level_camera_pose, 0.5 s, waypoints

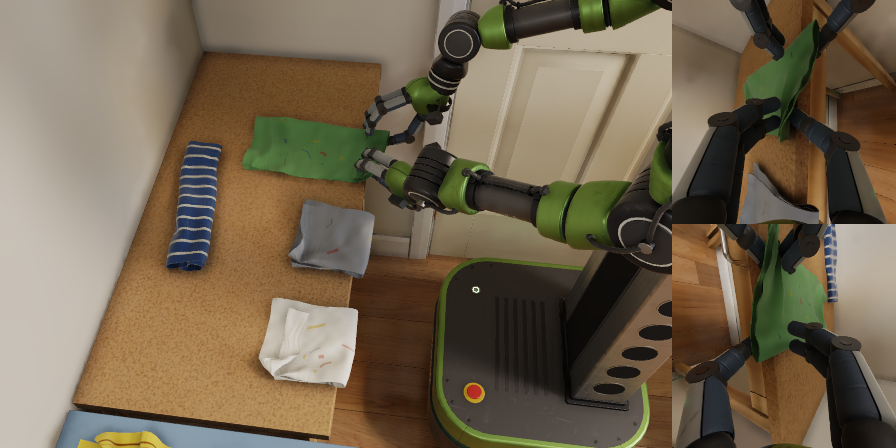R 47 914 847, -84 50 -23, -53 -85 8, 28, tips 0 -33 145, 12 13 147, -12 13 147. L 33 915 758, -57 42 70, 53 85 -8, 6, tips 0 13 146, 12 -12 147, -12 -10 147. Base. Camera 1697, -2 82 57, 100 3 0
R512729462416550477447415508028t500500500i500500500m500500500 L508729440443542570553585492006t500500500i500500500m500500500 B500500500

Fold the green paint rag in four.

R512730462416550477447415508020i500491500m500491500 L509730440443542570553585492000t500492500i500511500m500509500
